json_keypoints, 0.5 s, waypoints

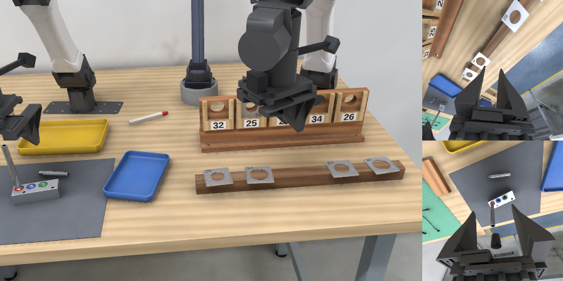R 398 -294 117, 0 1 -100, -2 100 1, 75. L 377 198 145, -1 1 -100, 82 57 0, 30. Camera 995 97 501, -84 -6 -54, -5 100 -2
{"right": {"points": [398.1, -295.6, 237.2, 398.5, -341.5, 116.6, 397.0, -246.5, 117.8]}, "left": {"points": [377.6, 196.7, 264.7, 397.0, 211.8, 144.6, 356.2, 183.4, 144.8]}}

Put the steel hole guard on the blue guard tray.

{"left": {"points": [371.4, 169.4, 271.6, 394.3, 174.8, 151.3, 345.4, 166.6, 151.9]}}
